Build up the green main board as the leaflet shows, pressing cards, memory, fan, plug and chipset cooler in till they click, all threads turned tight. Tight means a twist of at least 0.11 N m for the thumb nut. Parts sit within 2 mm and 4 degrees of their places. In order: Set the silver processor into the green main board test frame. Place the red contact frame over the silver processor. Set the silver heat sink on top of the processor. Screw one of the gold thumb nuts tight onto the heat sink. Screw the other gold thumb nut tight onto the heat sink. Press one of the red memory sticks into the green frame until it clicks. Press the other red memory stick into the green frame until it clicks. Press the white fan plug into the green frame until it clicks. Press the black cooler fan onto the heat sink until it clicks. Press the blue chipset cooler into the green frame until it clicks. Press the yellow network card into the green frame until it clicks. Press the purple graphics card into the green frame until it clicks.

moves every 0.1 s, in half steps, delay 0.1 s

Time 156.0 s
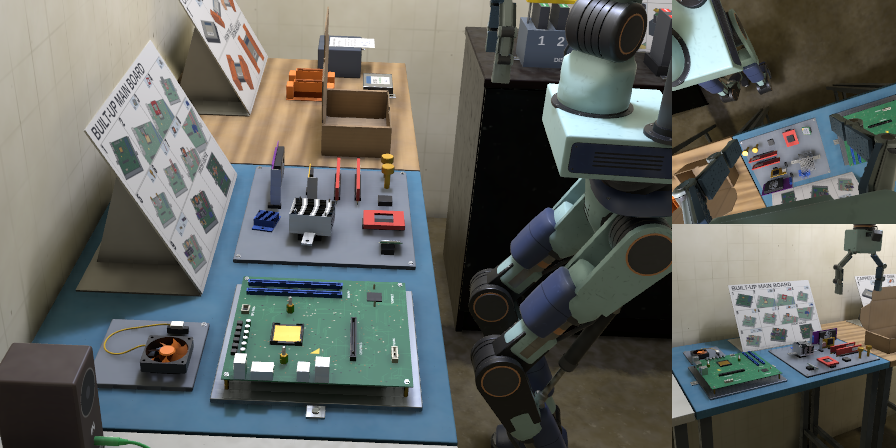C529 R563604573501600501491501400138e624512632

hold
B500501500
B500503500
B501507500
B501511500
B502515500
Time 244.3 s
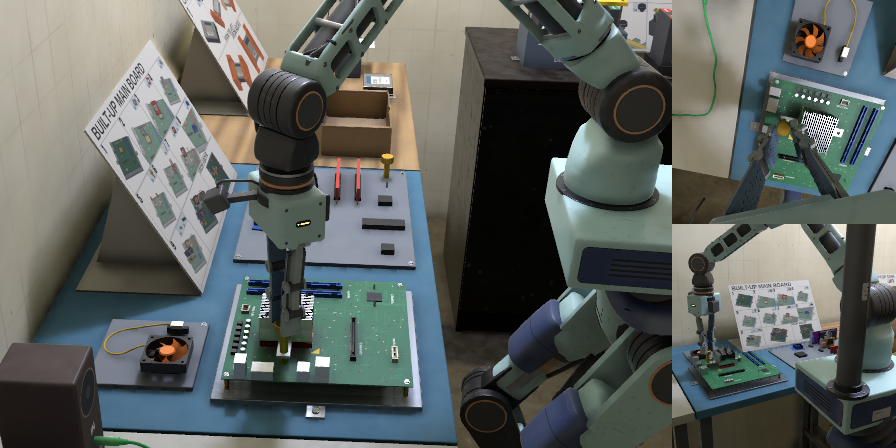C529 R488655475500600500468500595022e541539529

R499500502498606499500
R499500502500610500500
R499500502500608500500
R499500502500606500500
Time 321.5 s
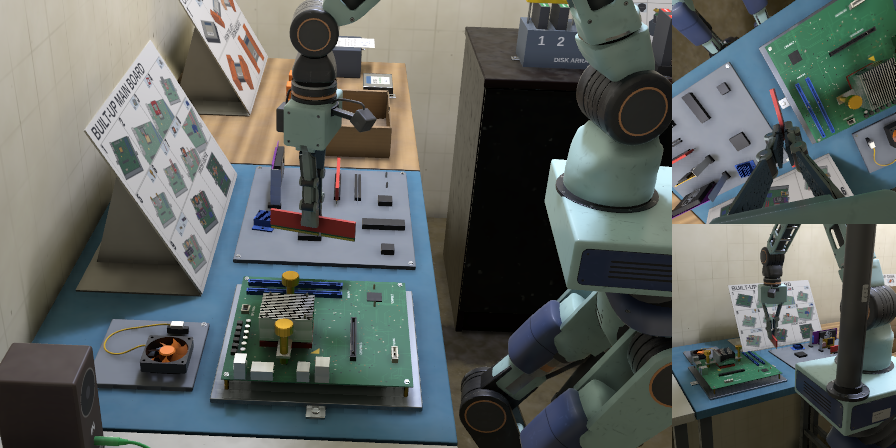C529 R493651530501600500482500402004e560525532

R479526422500476500500
R486534445498488499500
R493534473
R498528492
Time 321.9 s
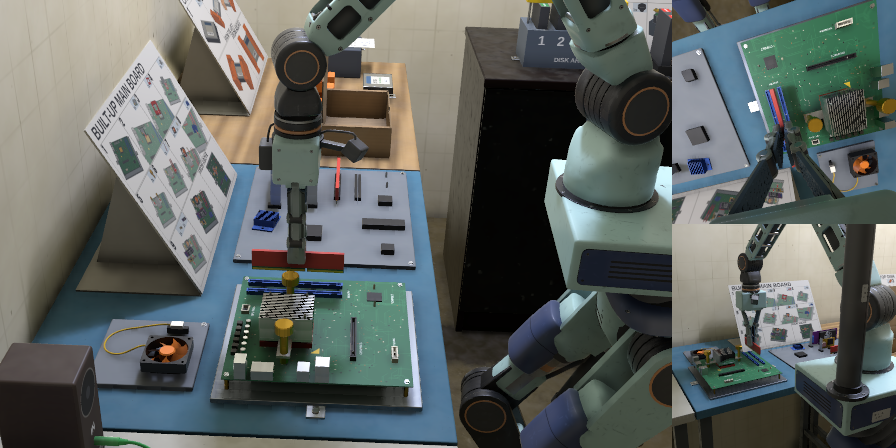C529 R489658515501600500498500400004e553529527

R500516500499500502500
hold
hold
hold
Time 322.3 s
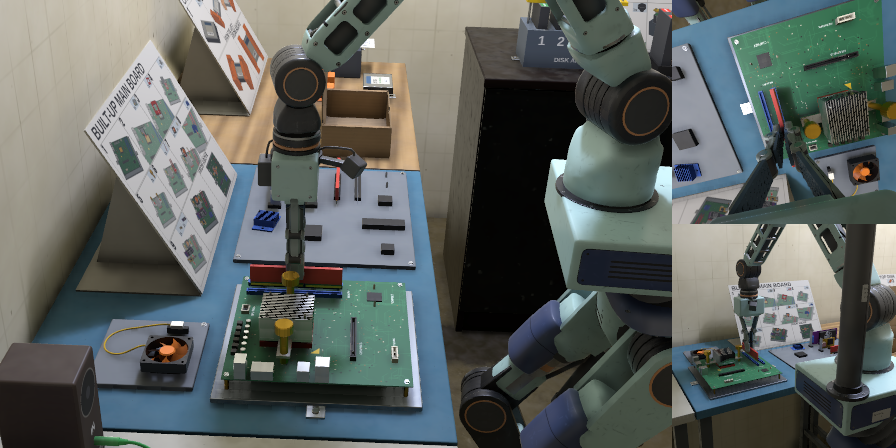C529 R489661515501600500498500400004e553530527

hold
R500500500
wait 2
R500502500
R499504502
R499504502
R499504502500502500500
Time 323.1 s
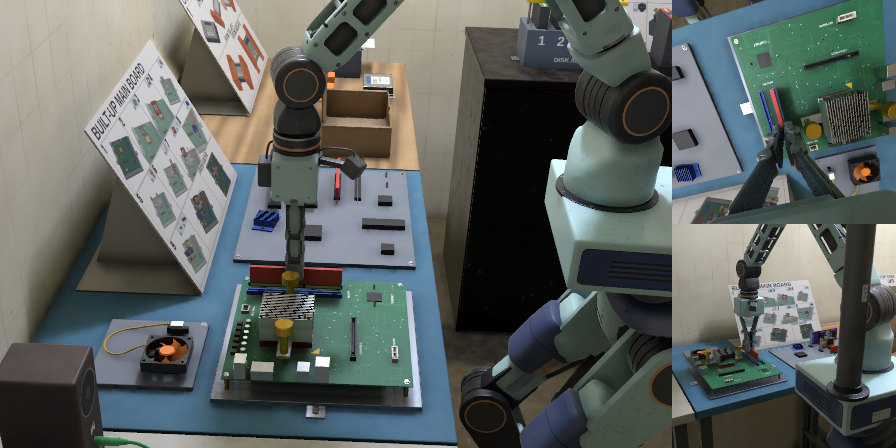C529 R489661515501600500498500400004e552530527

R499506502
R499510502
R500510500
R500510500
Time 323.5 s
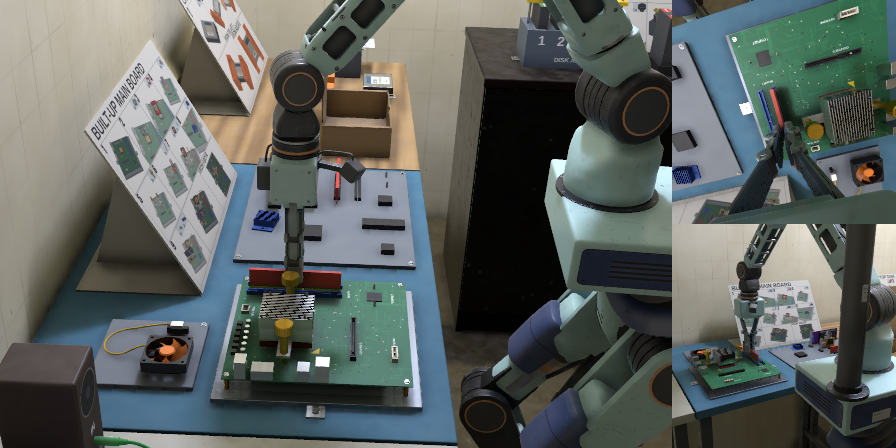C529 R489663515501600500497500400004e551531527

R500510500
R502512501
R502512501
R502516501
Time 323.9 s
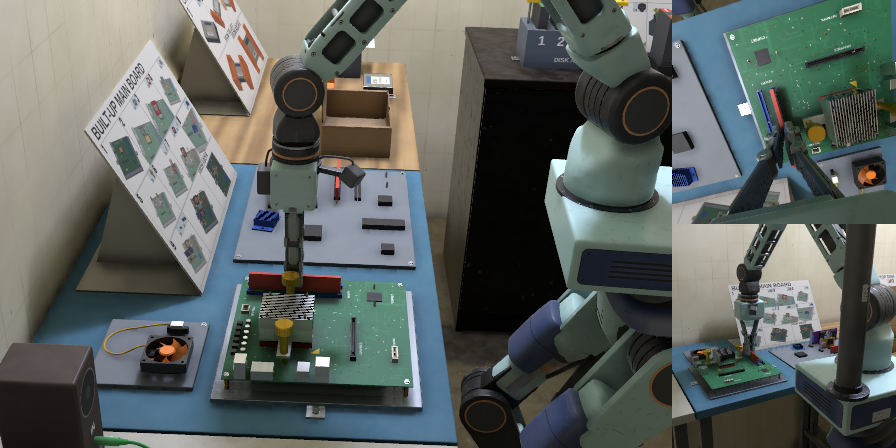C529 R489664515500600500497500400004e550532527

R502520501
R502524501
R502530501
R502534501
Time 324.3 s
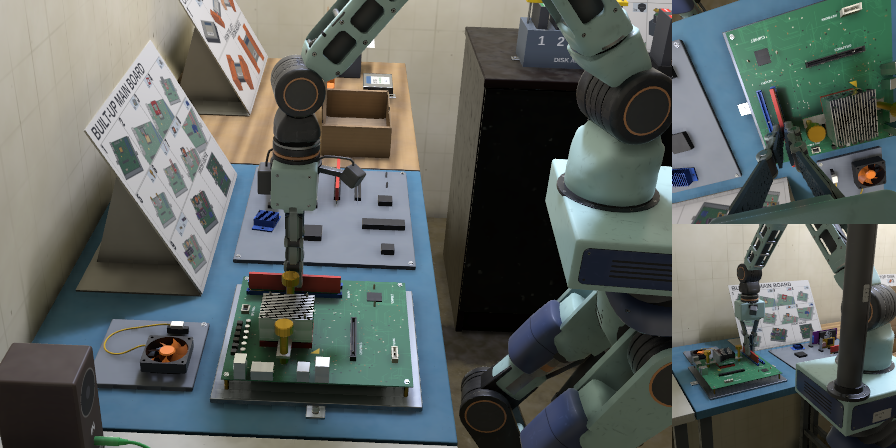C529 R489664515500600499497499400004e550532527

R502538501
R498502499
R500502500
hold
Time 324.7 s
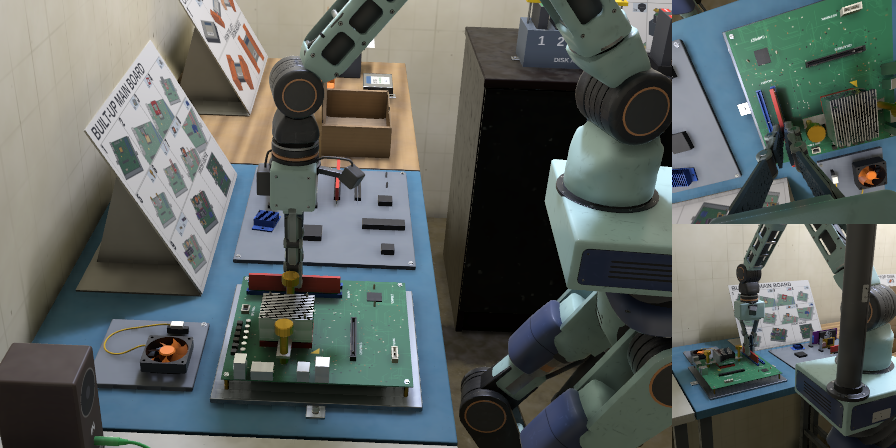C529 R489664515501600500497500400004e550532526

hold
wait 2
R502502501
R502500501500500500510
R502500501500500500507
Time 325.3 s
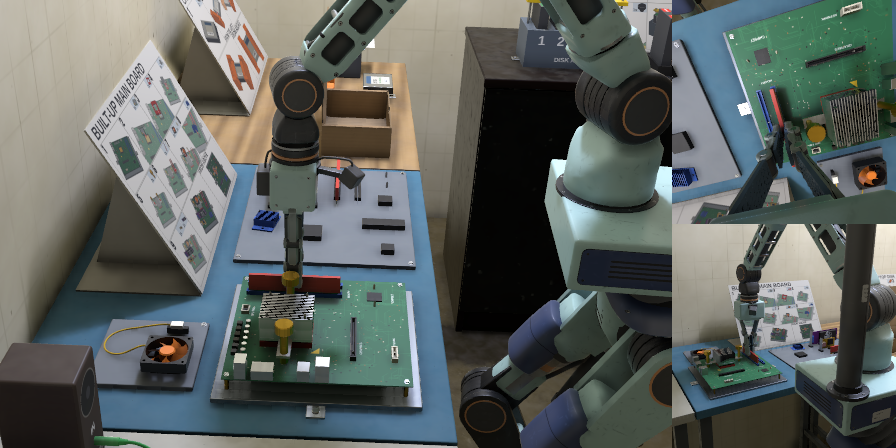C529 R489664515500600500497500400005e550532526

hold
hold
hold
hold
R500480500500500500509
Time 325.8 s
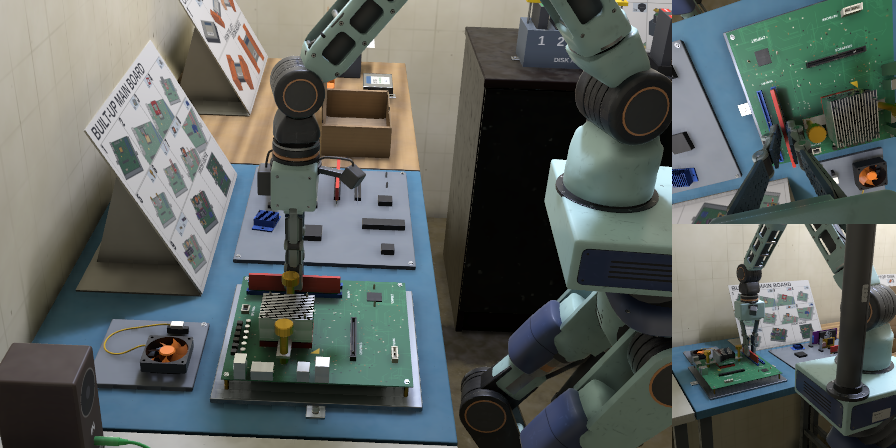C529 R489664516500600500497500400013e550532526

R502460504
R505446524500504500500
R510448550500512500500
R512456577500526500500
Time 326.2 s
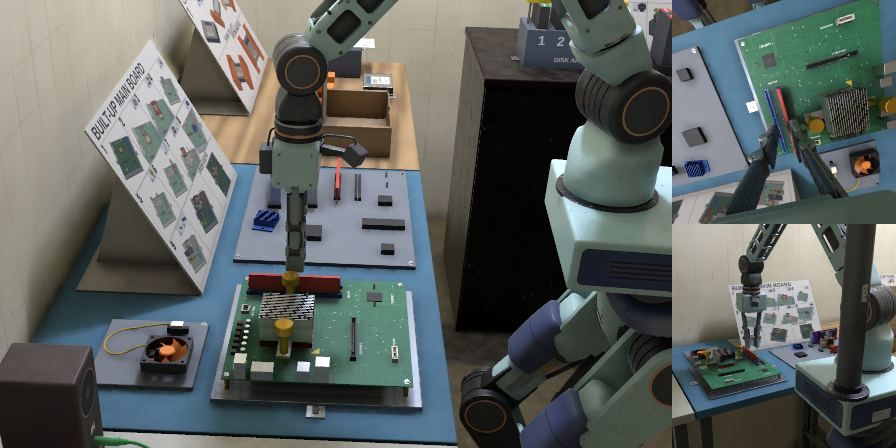C529 R490654521500600500493500400022e557527530

R516468591501538498500
R515476600501548498500
R516482602500550500500
R518486604500552500500
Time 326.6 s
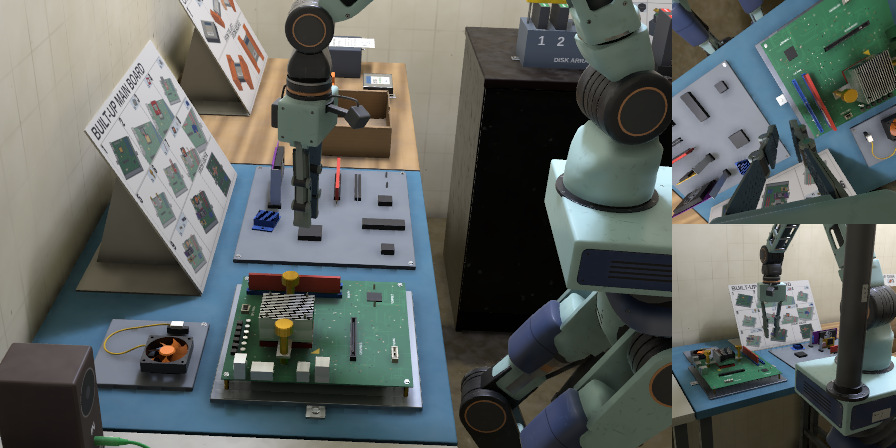C529 R493648542500600500461500408022e562523536

R516490602500552500500
R517494605501552498500
R516498602501550498500
R515500604500550500500
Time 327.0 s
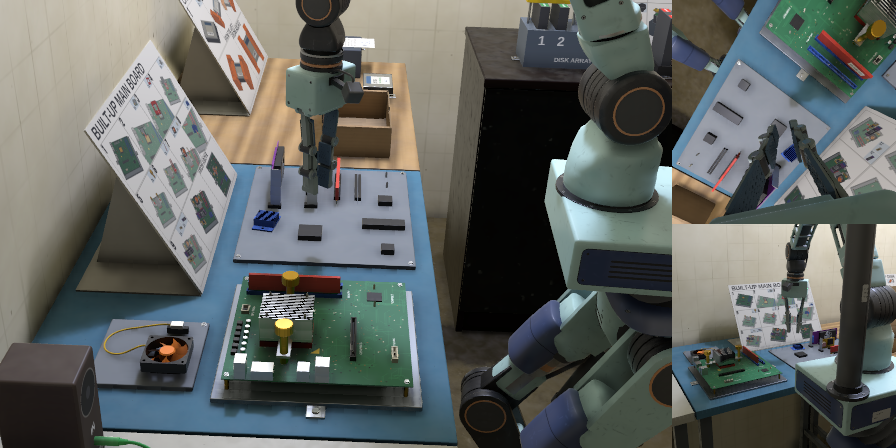C529 R497647561500600500432500426022e563522540

R515502604500550500500
R517506605501552498500
R518508604503552499500
R516512602502550501500
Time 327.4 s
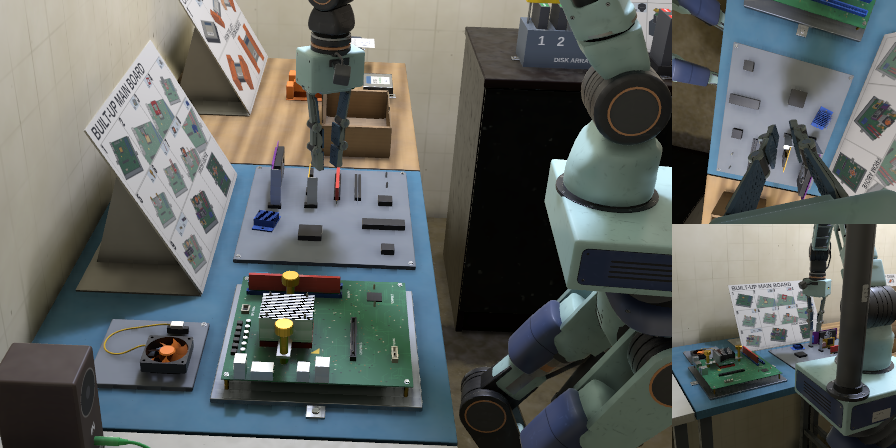C529 R500648584501600499410500457022e561524546

R516516602500550500500
R515522600500546500500
R514530594502540501500
R512538577502528501500
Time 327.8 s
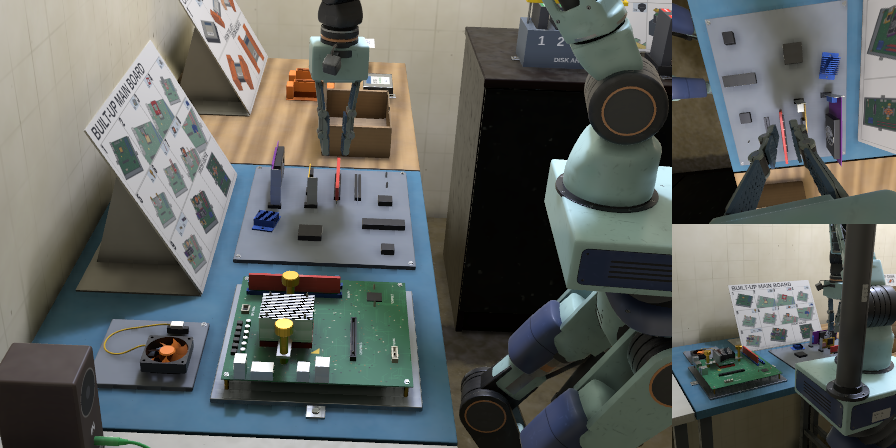C529 R504652605500600499400500492022e555528554

R508544556502516501500
R503540530
R501532510
R500516500
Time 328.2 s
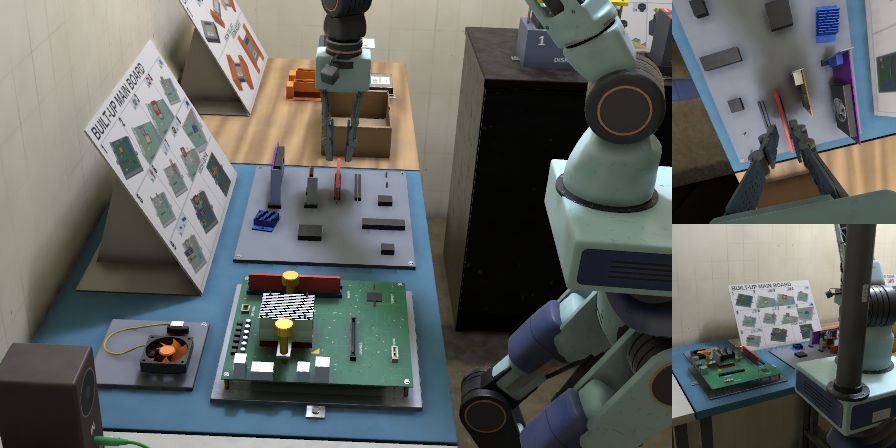C529 R505660616500600499400500503022e549535562

hold
hold
hold
hold
R500520500501500498500
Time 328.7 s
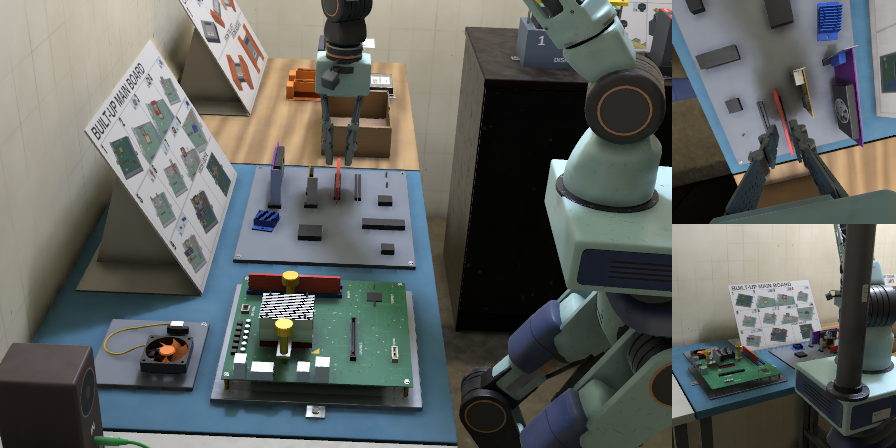C529 R506662616500600500400500502022e548535562

R499538502
R499542502
R500532500
R500518500
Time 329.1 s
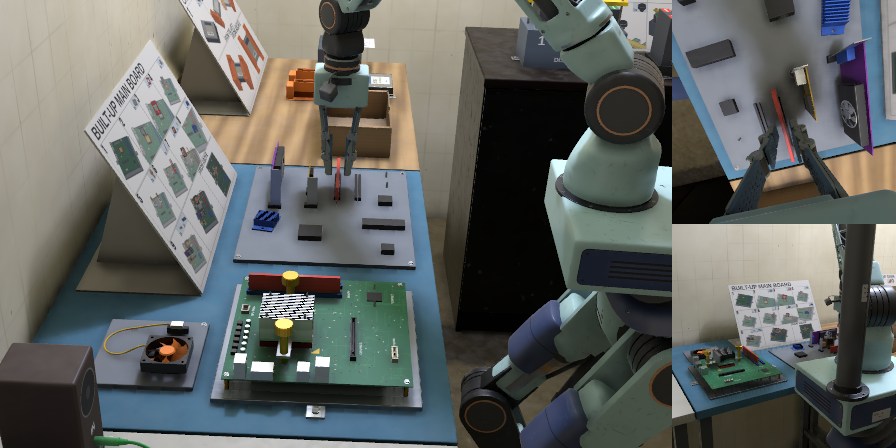C529 R506669616501600500400501502022e544539564

hold
R500500500
R501498498500500500478
hold
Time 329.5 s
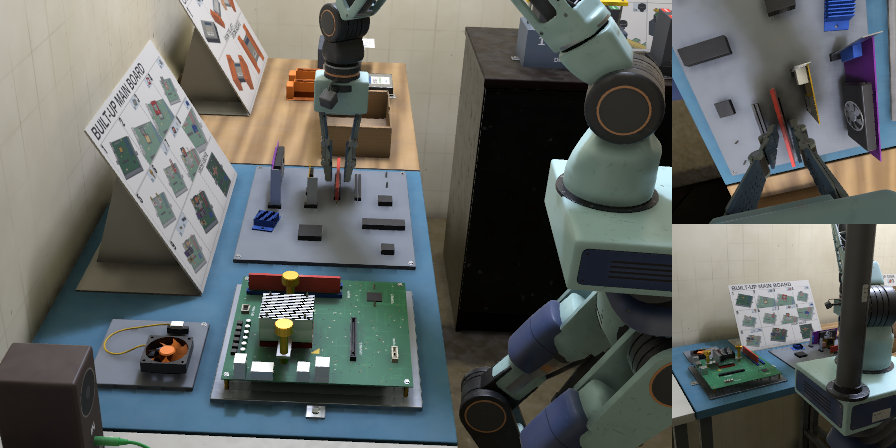C529 R506670616501600500400501502022e544539564

R500500500
hold
hold
hold
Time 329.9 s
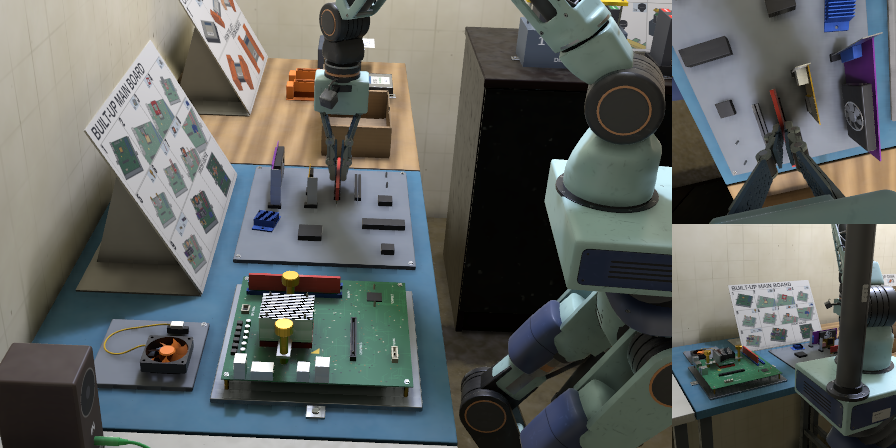C529 R506670616501600500400501502005e544539564

hold
hold
R500486500
R500468496
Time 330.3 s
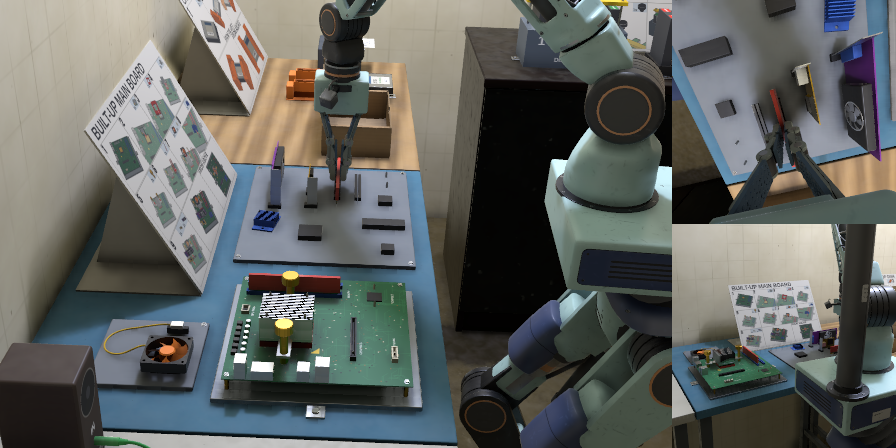C529 R506670616501600500400501502004e545539564

R496448475500492500500
R493438449500482500500
R488444423500466500500
R484456405498454499500
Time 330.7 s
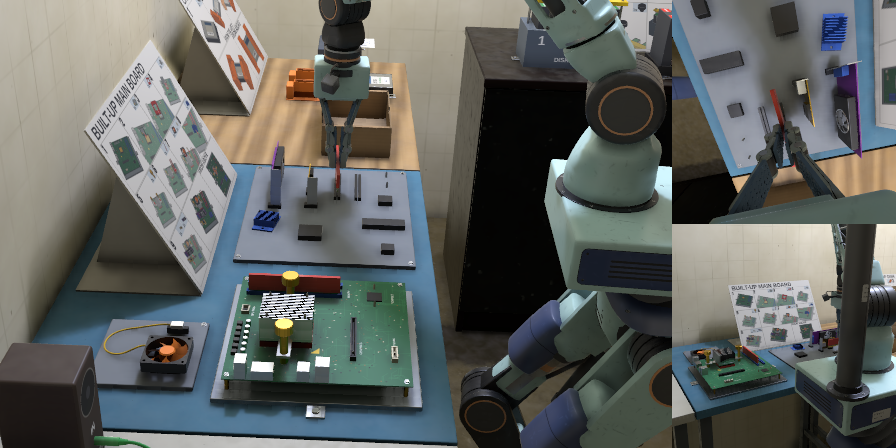C529 R505660610500600501400500496004e549533559

R482468394498446499500
R481476391500442500500
R483482392500442500500
R481486391498444499500
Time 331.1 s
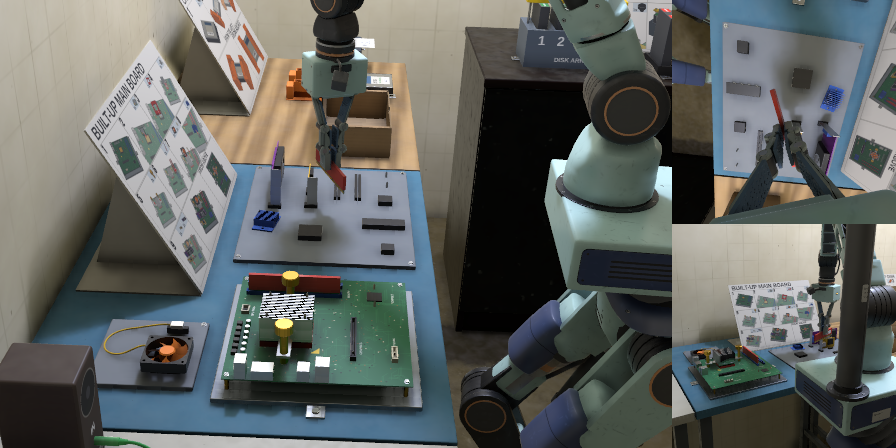C529 R500652585500600501412500453004e559525547

R481492391498444499500
R482494389498442499500
R481498391500442500500
R480500388500442500500
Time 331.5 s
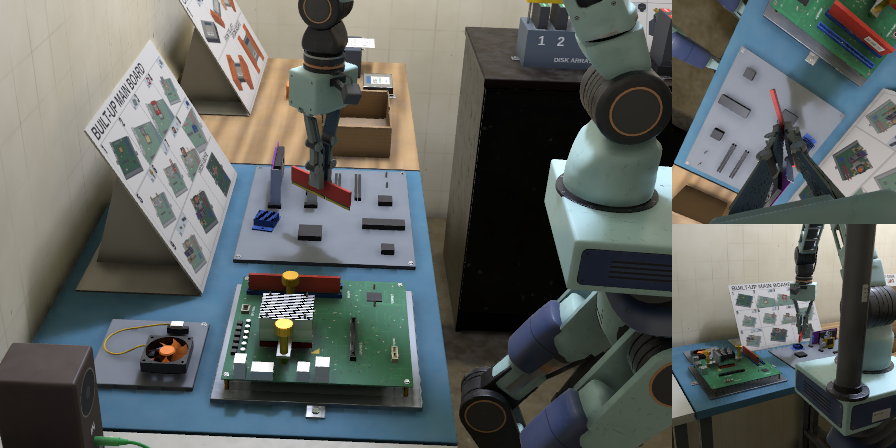C529 R496650562500600500439501421004e561523541

R480504388498442499500
R481506391497444501500
R483514392497448501500
R482520396499454502500
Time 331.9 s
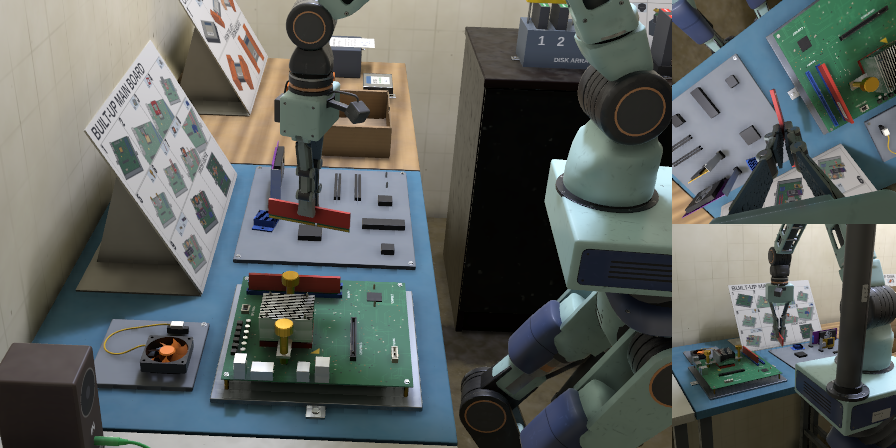C529 R492651538500600500478500402004e559525536

R486528415500470500500
R490532438498484499500
R493534468
R497532489
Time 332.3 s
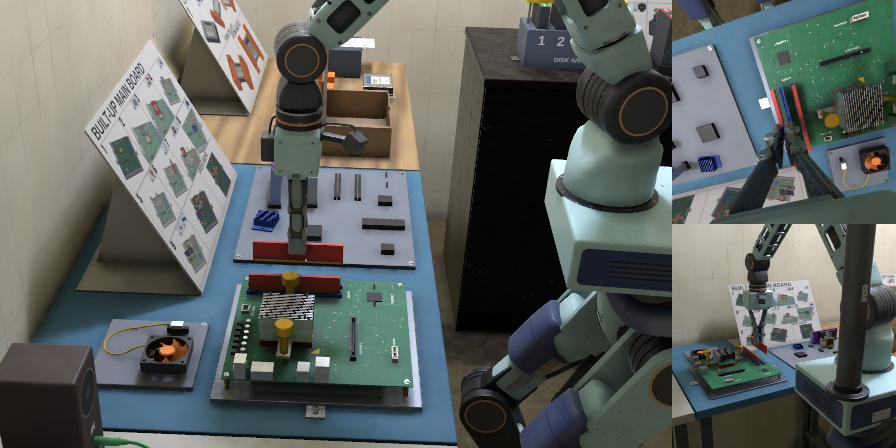C529 R489658522501600500498500400004e553529531

R500518500499500502500
hold
hold
hold
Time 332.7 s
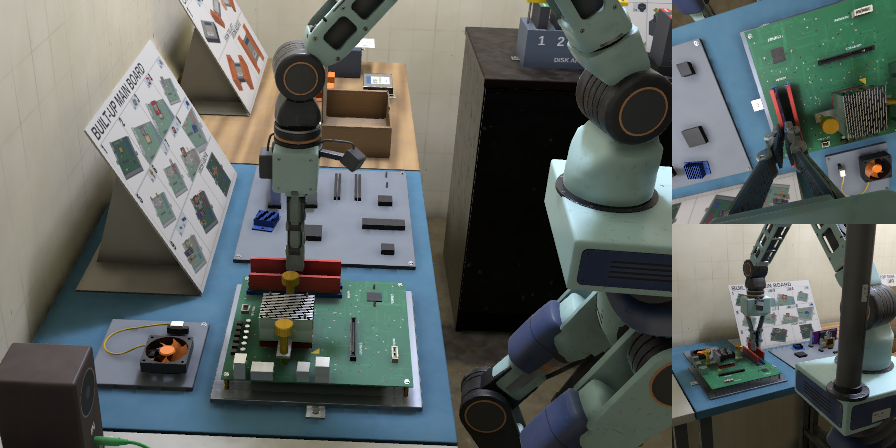C529 R489661521500600500498500400004e552529531

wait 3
R500502500
R500506500
R500510500
R500510500
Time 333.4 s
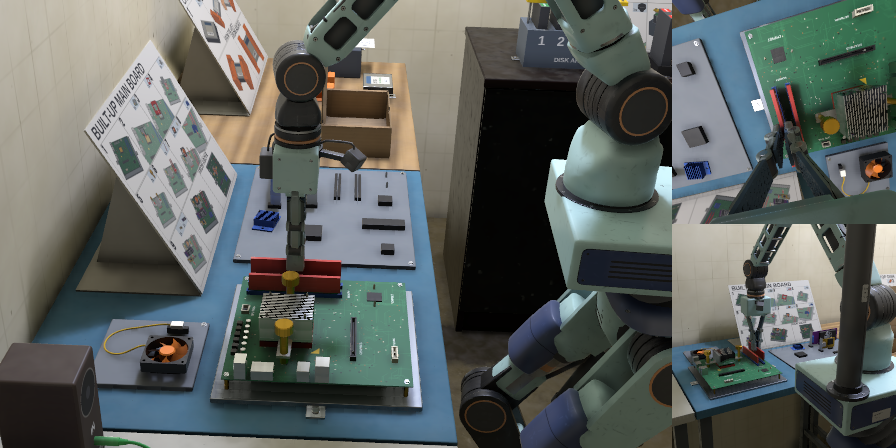C529 R489662521500600500498500400004e552530530

R500510500
R500512500
R500512500
R500510500
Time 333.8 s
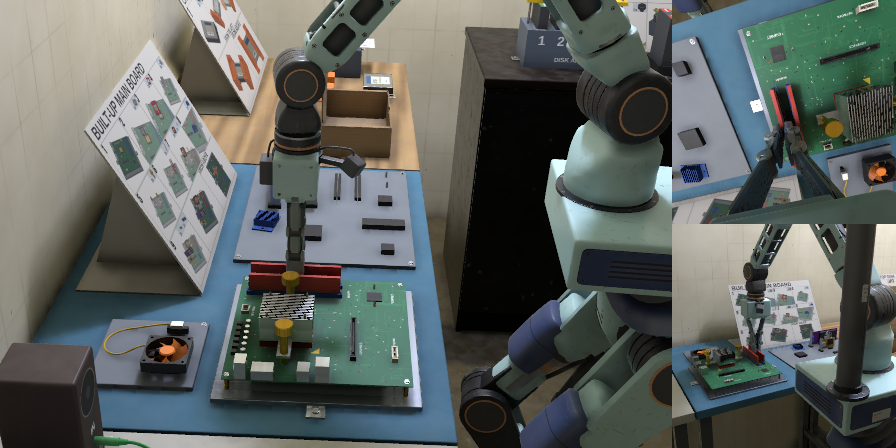C529 R489664521500600500498500400004e551531530

R500514500
R500520500
R500524500
R500526500
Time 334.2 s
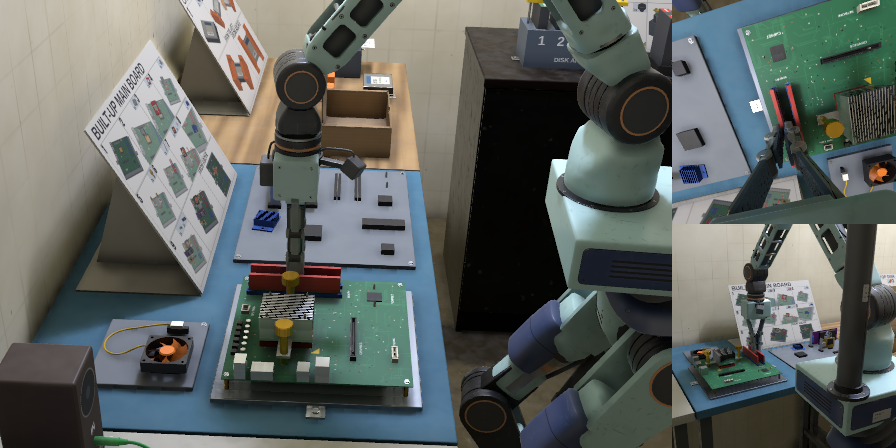C529 R489664521500600500498500400004e550531530

R500532500
R500536500
R496504500
R498504499
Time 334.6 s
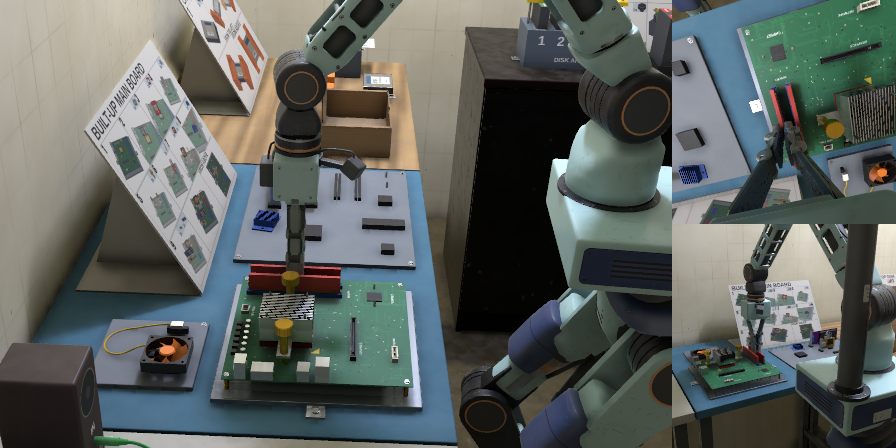C529 R489664521500600500498500400004e550531530

hold
hold
hold
hold
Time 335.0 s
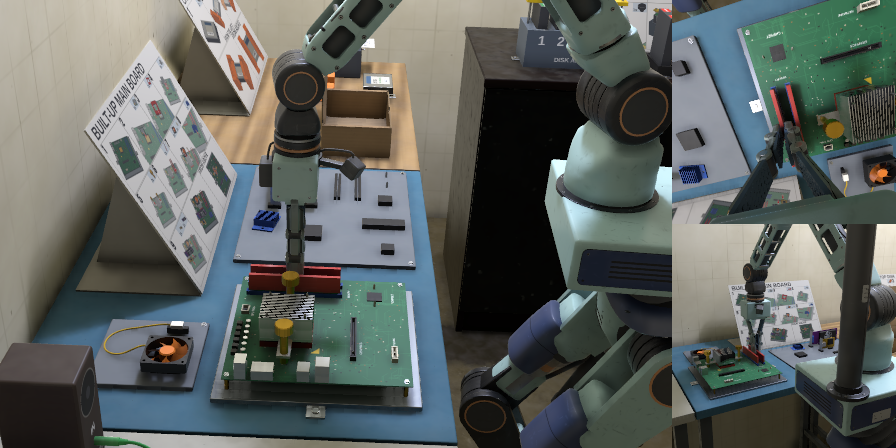C529 R489664521500600500498500400004e550531530

R500502500
R500500500500500500510
R500500500500500500507
hold
hold
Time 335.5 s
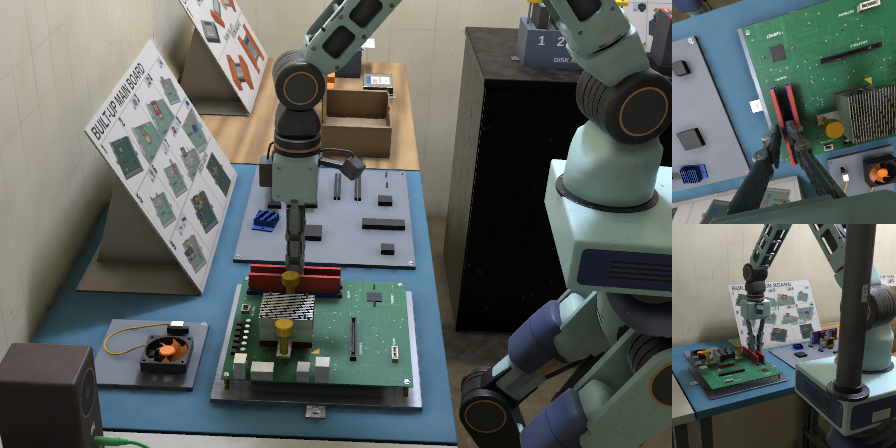C529 R489664521500600500498500400013e551531530

hold
hold
R500482500
R497466498500500500509
R481462489
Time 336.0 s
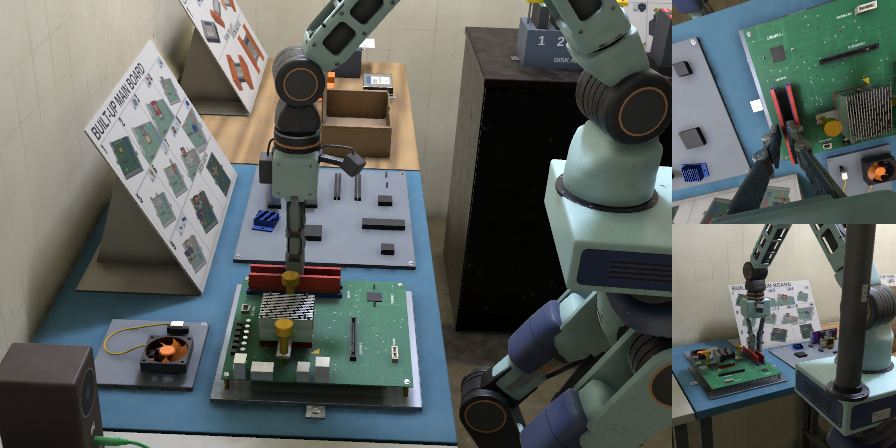C529 R489660521500600500498500400013e552529530

R459472475
R432484462
R412492452
R403498447
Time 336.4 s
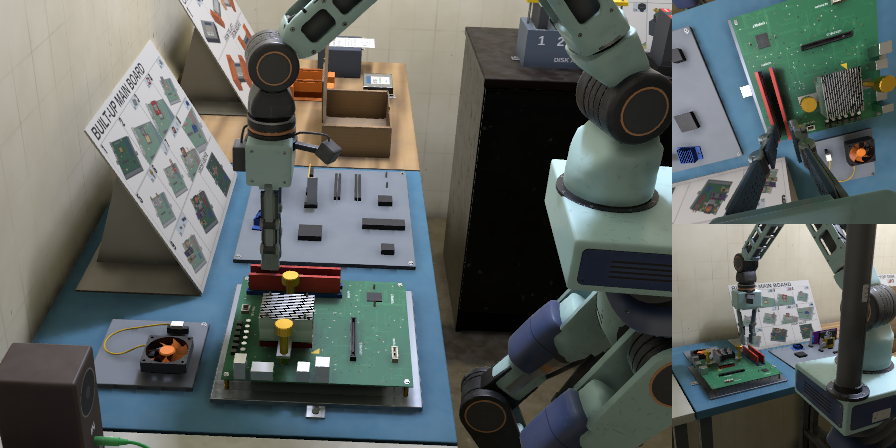C529 R476656514501600500498500400022e546535527

R402504446
R403510445
R408518448
R421526457
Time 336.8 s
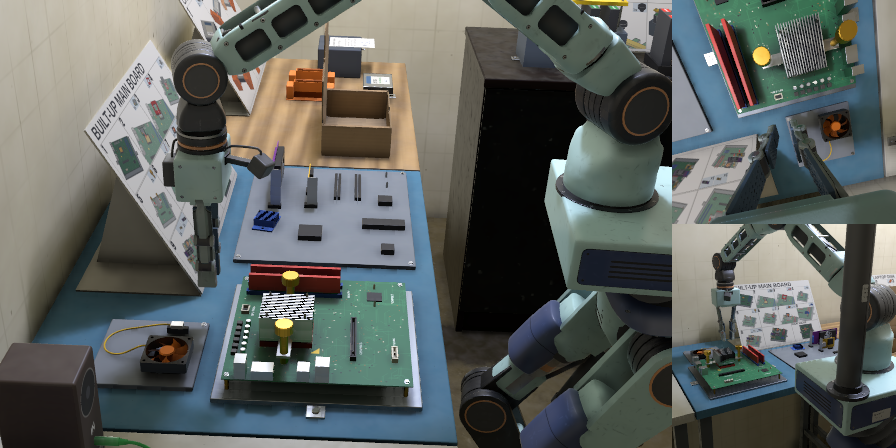C529 R455658502501600500498500400022e532552521

R438532468
R463532480
R486530492
R498516499
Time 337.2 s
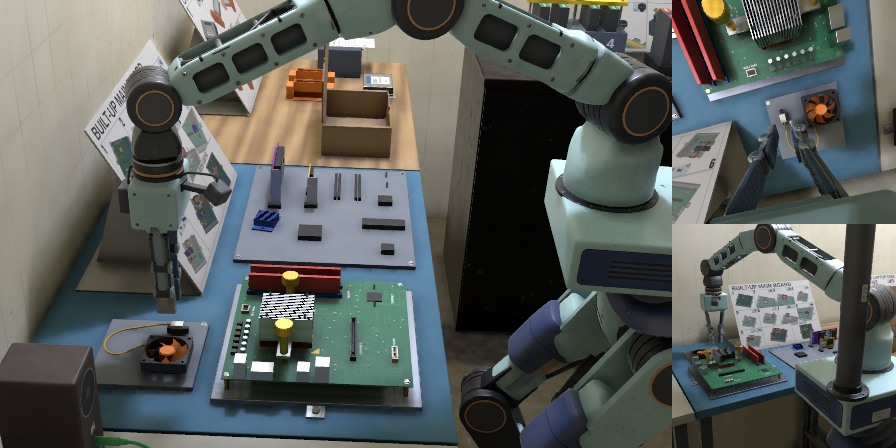C529 R446665498501600500498500400022e526564518

R500506500
hold
hold
hold
R499514502500498500500
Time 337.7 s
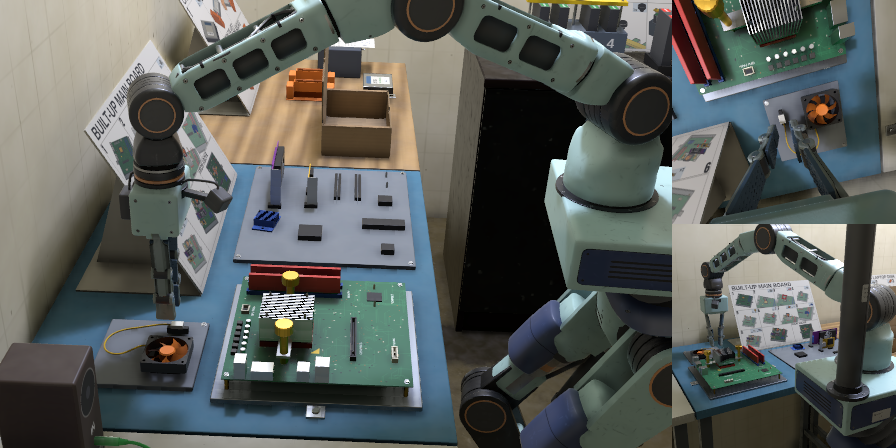C529 R446666498500600500498500400022e526564518

R499530502500496500500
R497534501
R498526499
R500514500
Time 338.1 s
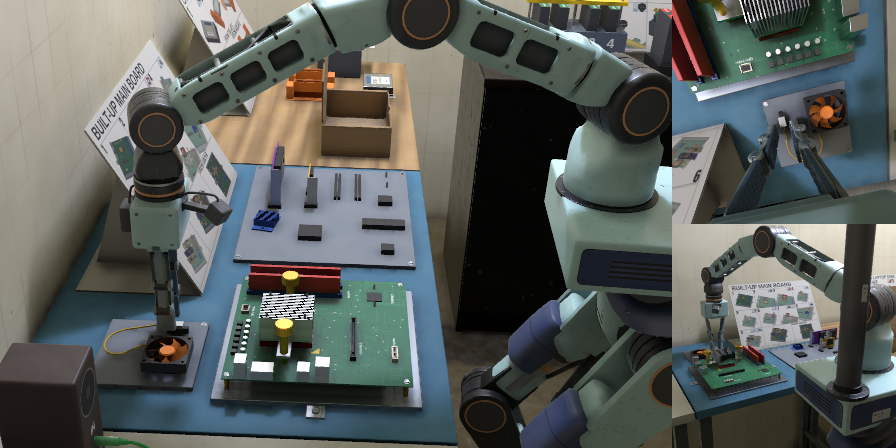C529 R446671498500600500499500400022e525566518

hold
hold
R500500500500500500488
hold
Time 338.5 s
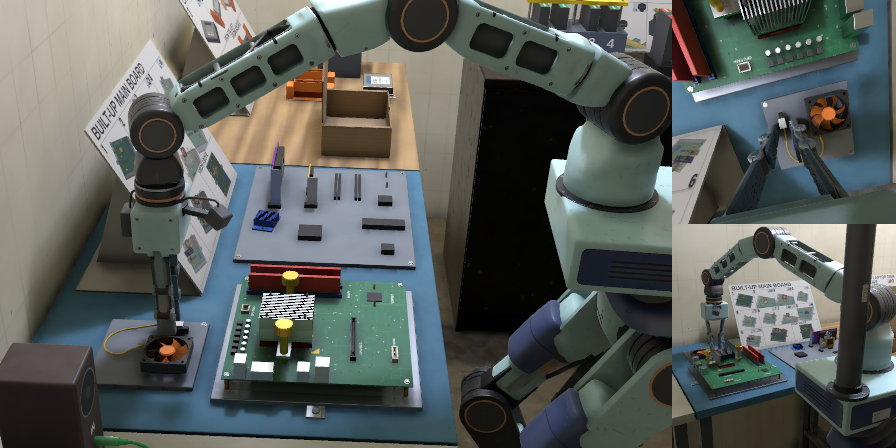C529 R446673498500600500500500400020e524567518

hold
hold
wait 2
R503488499
R510478503
